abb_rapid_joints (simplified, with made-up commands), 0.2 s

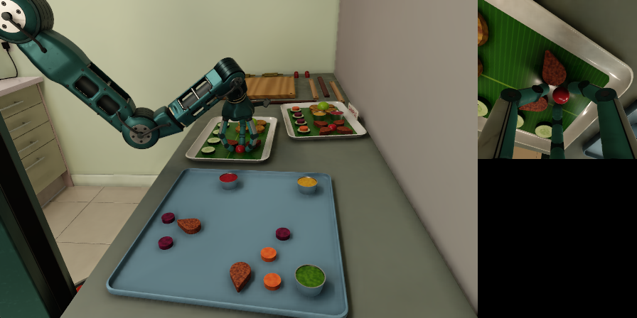R joints 7 29 94 37 -102 128, 547 6 20, 0 0 -100, -50 -87 0, 39, tips 0 -24 152, 25 15 152, -25 15 152. Torso joints 585. Base. Camera 287 -838 427, 25 85 -46, 95 -32 -6
MoveAbsJ [7.3,28.8,94.2,37.3,-101.9,127.6], v10, fine, tool0;
g_MoveTo 38.6;
Set_thumb [0.0,-24.1,152.3];
Set_index [25.3,14.6,152.1];
Set_middle [-25.5,14.7,152.3];
Set_torso [585.1];
Set_base [0.0,0.0,0.0];

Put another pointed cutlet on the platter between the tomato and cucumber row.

g_MoveTo 38.4;
Set_thumb [0.0,-26.7,152.3];
Set_index [24.5,13.9,152.1];
Set_middle [-24.7,14.0,152.3];
